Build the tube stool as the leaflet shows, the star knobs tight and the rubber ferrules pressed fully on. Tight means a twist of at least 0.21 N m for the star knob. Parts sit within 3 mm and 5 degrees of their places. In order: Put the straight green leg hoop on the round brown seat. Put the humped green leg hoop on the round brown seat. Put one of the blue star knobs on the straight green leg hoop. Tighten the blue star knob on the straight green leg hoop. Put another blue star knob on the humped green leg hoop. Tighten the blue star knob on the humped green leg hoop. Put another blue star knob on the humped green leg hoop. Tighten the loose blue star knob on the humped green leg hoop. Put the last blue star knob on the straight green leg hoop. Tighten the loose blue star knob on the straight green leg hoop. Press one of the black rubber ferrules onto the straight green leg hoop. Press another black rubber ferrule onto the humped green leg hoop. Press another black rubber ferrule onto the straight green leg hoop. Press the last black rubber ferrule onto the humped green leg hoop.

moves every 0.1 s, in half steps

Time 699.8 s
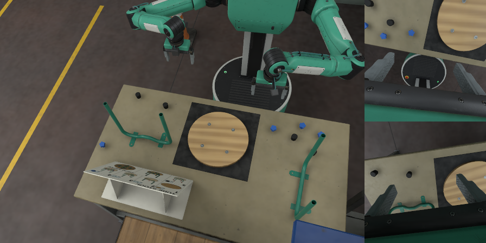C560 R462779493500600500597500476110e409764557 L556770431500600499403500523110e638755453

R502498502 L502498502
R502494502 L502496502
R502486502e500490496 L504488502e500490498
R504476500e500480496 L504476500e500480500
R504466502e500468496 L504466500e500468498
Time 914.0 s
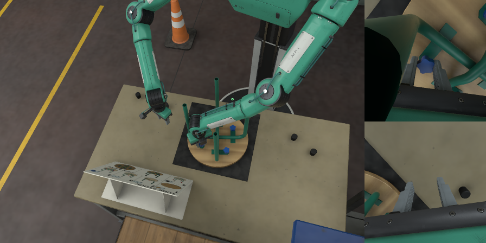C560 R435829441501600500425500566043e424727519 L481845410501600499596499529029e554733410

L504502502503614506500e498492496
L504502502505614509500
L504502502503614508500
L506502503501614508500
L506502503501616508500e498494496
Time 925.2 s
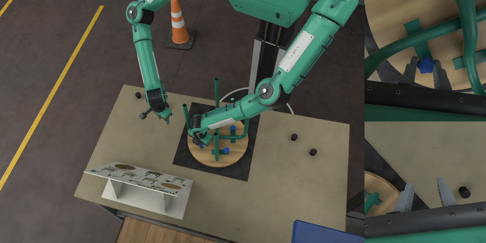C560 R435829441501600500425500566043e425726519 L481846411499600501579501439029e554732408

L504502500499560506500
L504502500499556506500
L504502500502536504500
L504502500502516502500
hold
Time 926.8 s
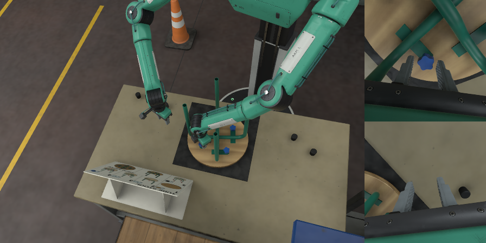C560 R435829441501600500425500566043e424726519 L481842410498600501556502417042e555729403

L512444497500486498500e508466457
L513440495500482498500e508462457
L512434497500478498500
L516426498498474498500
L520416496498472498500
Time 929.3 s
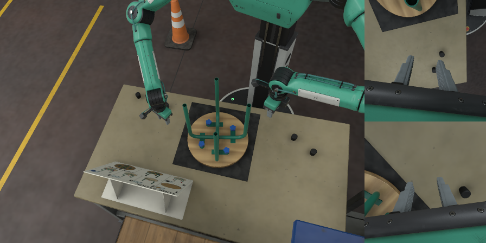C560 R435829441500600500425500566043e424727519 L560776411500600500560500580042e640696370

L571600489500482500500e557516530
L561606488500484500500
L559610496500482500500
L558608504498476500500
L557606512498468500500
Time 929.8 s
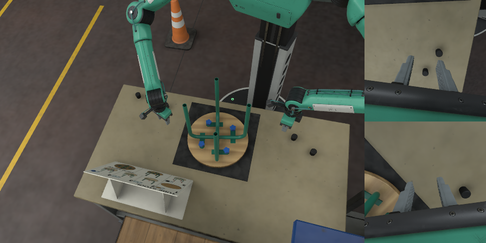C560 R435829441500600500425500566043e425726519 L576802408500600500547500588042e652703378

L555602515500464500500
L554600521500460500500
L552598525500458500500e507546531
L547590529500460500500e503544528
L542576526498462500500
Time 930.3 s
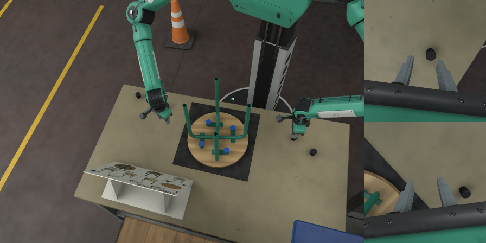C560 R435829441500600500425500566043e424727519 L592832414500600500511500599042e656715387

L532558521498468500500
L525542516500476500500
L513522509500488500500
L506506505
L500500502500500500500
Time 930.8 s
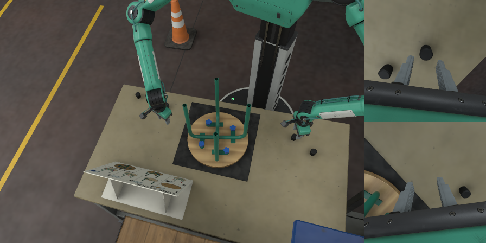C560 R435829441500600500425500566043e424727519 L597842417500600500493500600042e657720391

hold
L500502502
L500518504
L498536504
L498542504
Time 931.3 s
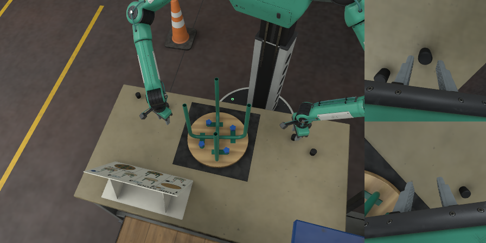C560 R435829441500600500425500566043e424727519 L597847417500600500493500600042e655723392

L500538502
L502530502
L502524502
L500516502
L500510500
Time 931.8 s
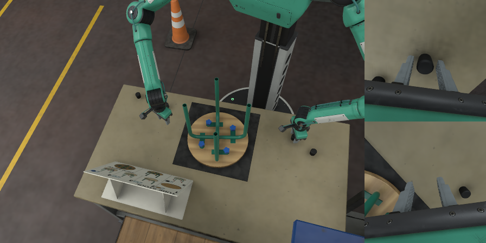C560 R435829441500600500425500566043e424727519 L597854417500600500493500600042e652728394

L500504500
hold
L500500502
L502500502500500500476
hold
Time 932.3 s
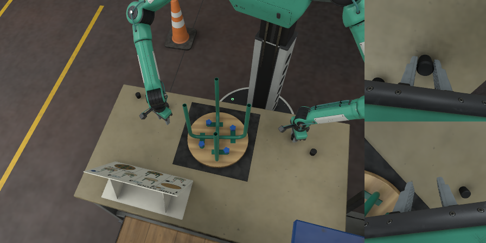C560 R435829441500600500425500566043e424727519 L597855417500600500493500600028e652728395

hold
hold
L500494502
L500488502
L500480500
L500474500e503484488
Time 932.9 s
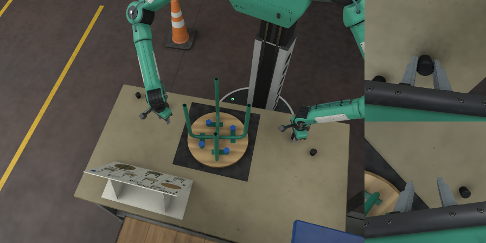C560 R435829441500600500425500566043e424727519 L596852417500600500493500600027e653727394

L500476500
hold
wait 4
L500500502
hold
hold
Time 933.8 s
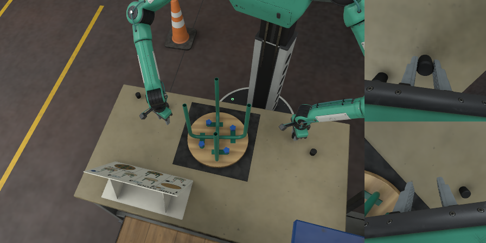C560 R435829441500600500425500566043e425727519 L596850417500600500493500600027e653725393

L500498502
hold
L500496504
L495478508
L487454513500498500500
L473428511
L463410510500498500500
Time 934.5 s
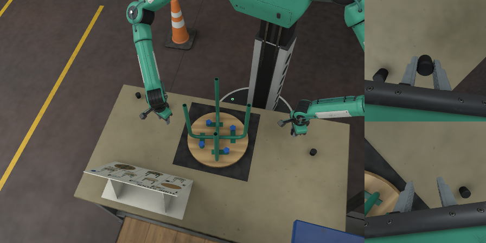C560 R435829441500600500425500566043e425727519 L593841419500600500492500600027e655722392

L451398507500498500500e500470476
L445392503e493470473
L443390502500498500500e486474475
L443390502e482476474
L446390501500498498500
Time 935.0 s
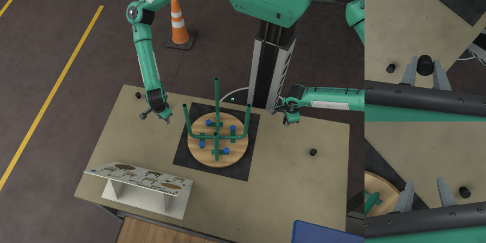C560 R435829441500600500425500566043e425727519 L579813420499600500490500600027e654715385

L444390499
L446390497500498500500
L446388493500498500500
L444390493e451478465
L438396494500498500500e437478462
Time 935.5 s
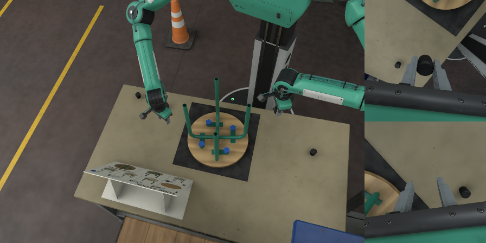C560 R435829441500600500425500566043e424727519 L564783418500600500488500599027e646710378

L424406495
L412418497500502498500
L409436501500504498500
L413450504500504500500
L429466505500506502500
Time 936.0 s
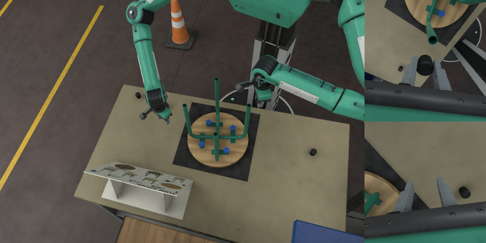C560 R435829441500600500425500566043e424727519 L542764418500600500489500599027e622708370

L447478505500506502500
L472490503
L494496503500502500500
hold
hold
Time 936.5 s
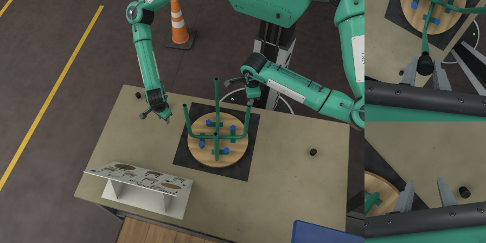C560 R435829441500600500425500566043e424726519 L534761418500600500493500600027e614708370

hold
hold
hold
L504500500
hold
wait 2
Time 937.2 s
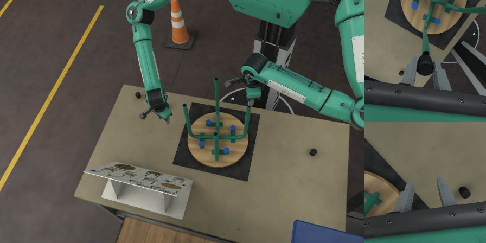C560 R435829441500600500425500566043e424726519 L535761418500600500493500600027e614708370

L502510502
L502522504
L502526504
L502522502
L502518502
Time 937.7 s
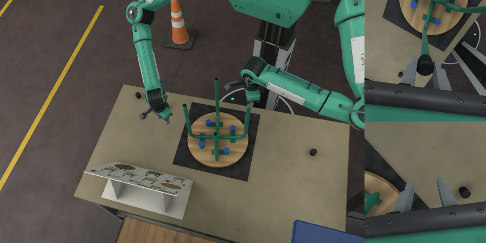C560 R435829441500600500425500566043e424726519 L535766419500600500493500600027e614711371

L502514502
L502512502
L502512502
L502510502
L502508500
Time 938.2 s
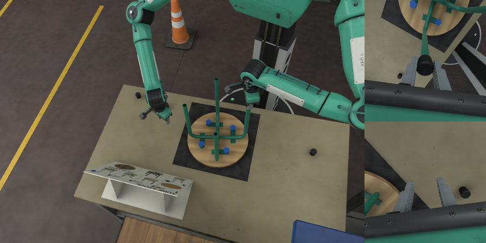C560 R435829441500600500425500566043e424726519 L535770419500600500493500600027e615712372

L502506500
hold
hold
hold
L500506500
L500512502
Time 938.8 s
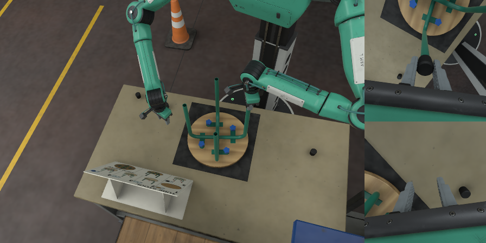C560 R435829441500600500425500566043e424726519 L535771419500600500493500600027e615713372

L500516500
L502516500
L500514500
L500510502
L500512500
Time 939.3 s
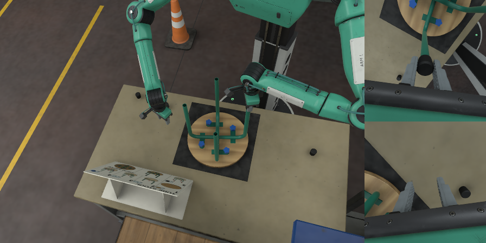C560 R435829441500600500425500566043e425726519 L535774419500600500493500600027e615714373

L500514500
hold
hold
L500508500
L500504500e496496498
L500498500
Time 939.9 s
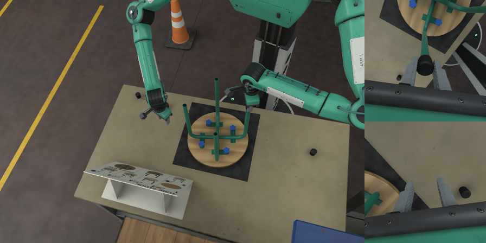C560 R435829441500600500425500566043e425727519 L535774419500600500493500600027e615714372

L500494500
L500492500
L500492502
hold
hold
L502494504500500500515
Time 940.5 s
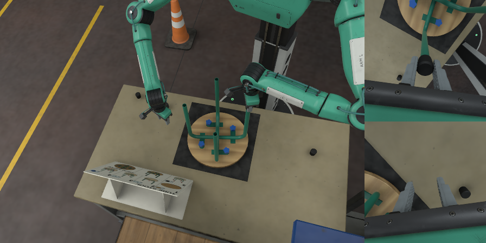C560 R435829441500600500425500566043e424726519 L535774418500600500493500600027e615713372

hold
L502496502
hold
hold
hold
hold
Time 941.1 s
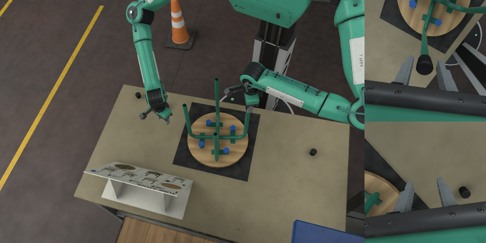C560 R435829441500600500425500566043e424726519 L535773419500600500493500600042e615713372

L504472500
L502446500500498500500
L500442502498488500500
L504456504500478500500
L518474504500466500500
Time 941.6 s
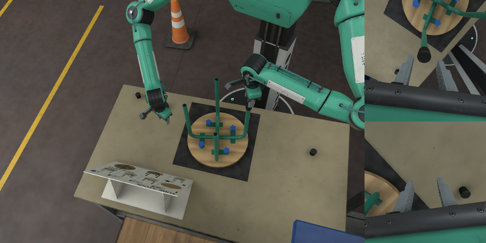C560 R435829441501600500425500566043e424726519 L535762419500600500482500598042e614710371

L536492504500456500500
L558512504500448500500
L576528501500444500500
L583544494500440500500e598508526
L582558488500436500500e602502530
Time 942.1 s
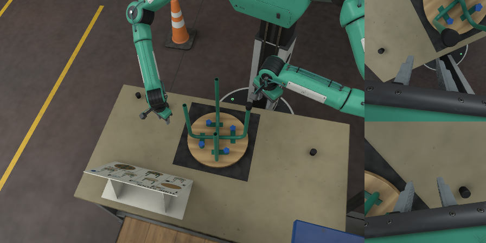C560 R435829441500600500425500566043e424727519 L552769418500600500436500577042e632713375

L572568479500434498500
L565574474500434498500
L557578469500432500500
L551582467498432500500
L550584465498434500500
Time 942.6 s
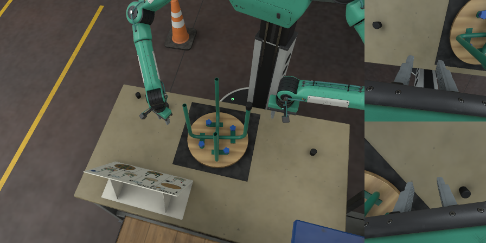C560 R435829441500600500425500566043e424727519 L568790410500600500403500524042e654714385

L548584464500436500500
L551582467500438500500e538498526
L557584469498438500500e534498525
L565584472498440500500
L573582477500444500500
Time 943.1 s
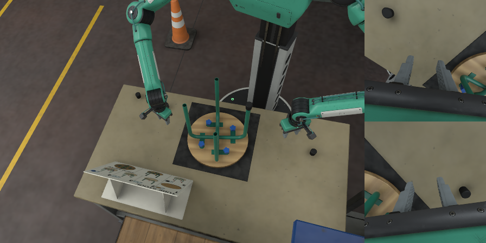C560 R435829441500600500425500566043e425726519 L584813401500600500405500468042e665715393

L578580482500448500500
L584578486498452500500
L588576489498452500500
L585572490500450500500
L577564492500450500500e518500518
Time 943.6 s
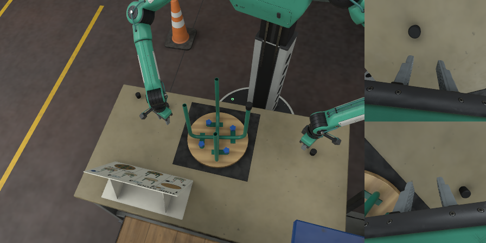C560 R435829441500600500425500566043e425726519 L604832398500600500426500432042e673715401

L565552492498450500500
L549538493498452500500
L533524495500460500500
L516510498500478500500
hold
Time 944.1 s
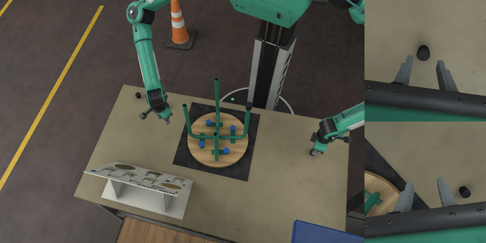C560 R435829441500600500425500566043e425727519 L615842396500600500456500410042e676716405

L500498502
L500498502500500500500
hold
L500502502
L501518506
L503536510
L503542508
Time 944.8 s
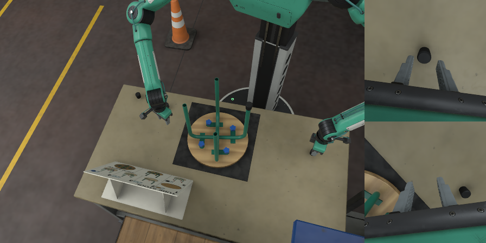C560 R435829441500600500425500566043e425727519 L616844396500600500456500410042e674718406

L500538504
L500530502
L500524502
L500516502
L500510502
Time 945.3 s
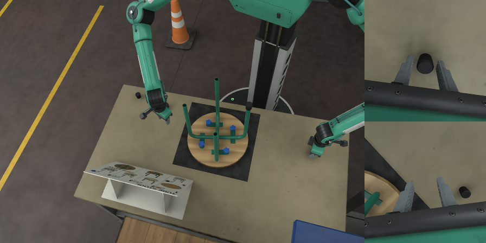C560 R435829441500600500425500566043e425727519 L616854397500600500456500410042e671724407

L502504500
hold
hold
L500498502498500500475
hold
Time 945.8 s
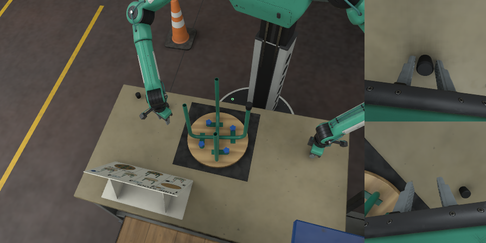C560 R435829441500600500425500566043e425727519 L616855397500600500456500410028e671725408

L500498502500500500500
hold
L500496500
L500488502
L500480502e505486490
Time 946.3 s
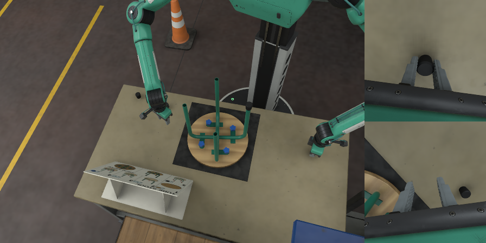C560 R435829441500600500425500566043e425727519 L615854397500600500456500410027e671724408

L502474502
L502476502
hold
L500496502
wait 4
L500498502
hold
hold
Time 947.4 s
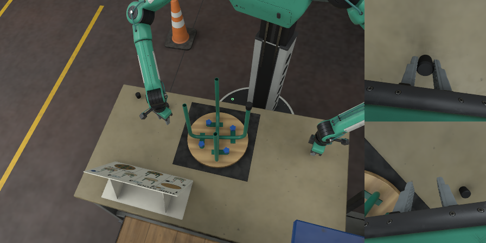C560 R435829441500600500425500566043e425727519 L616850397500600500456500410027e673721406

L490484501500512500500
L480468500500526500500
L468454499500538500500
L454446499500548500500
L444438499500560500500
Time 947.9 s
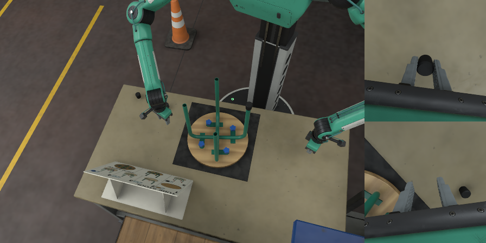C560 R435829441500600500425500566043e425727519 L610843396500600500438500421027e672718403

L436434498500566500500e479482464
L430434499500568500500e474486461
L426434499500568500500
L426436501502568500500
L426438499502566500500
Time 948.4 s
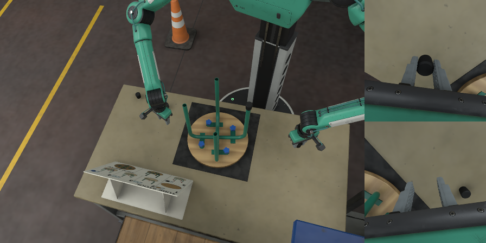C560 R435829441500600500425500566043e424727519 L590824395500600500403500477027e666714394

L426438499500566500500
L426436499500568502500e453494463
L426436497500568502500
L426436495500568500500
L426434497500566500500
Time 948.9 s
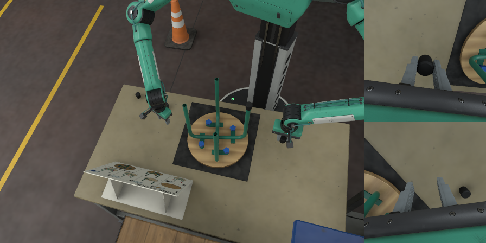C560 R435829441500600500425500566043e425727519 L570807394500600500408500538027e654713385

L426432497500566500500
L430432493500566500500
L430432493500566500500e438478460
L430432493500566500500
L428434493500568500500
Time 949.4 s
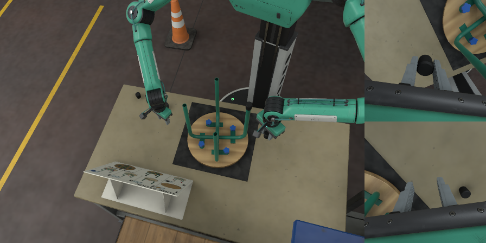C560 R435829441500600500425500566043e425726519 L551789392500600500447501585027e639709375

L426438493500568500500
L424440493500568502500
L422442492500568502500
L422448492500568500500e418468474
L420452492500570500500
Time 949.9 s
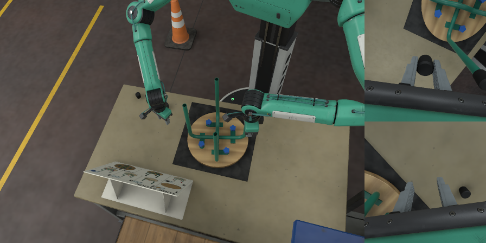C560 R435829441500600500425500566043e424727519 L532775390500600500501500600027e619702367

L417454490500570502500
L416458492500570502500
L418462492500570502500
L424468495500564502500
L432472495500558502500
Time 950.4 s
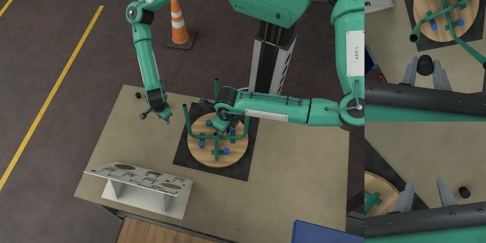C560 R435829441500600500425500566043e424727519 L510764388500600500561500579027e598695365

L446482497500546500500
L462490498500534500500
L482498502500518502500
L496498502
hold
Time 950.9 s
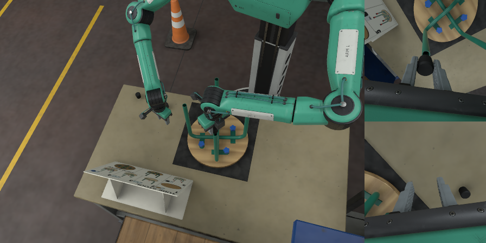C560 R435829441501600500425500566043e424727519 L498761387500600500583500556027e589694366

L504498500500500500500
hold
L502500500
L502510502
L504520502
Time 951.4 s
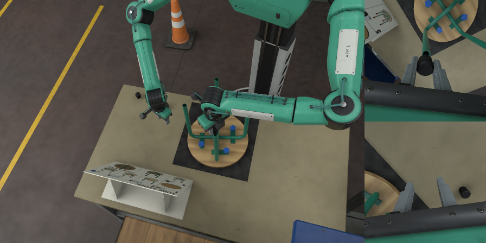C560 R435829441501600500425500566043e424727519 L498762387500600500583500556027e589694366

L504524502e496508504
L504522502e494506503
L504516500
L504514500
L504512500
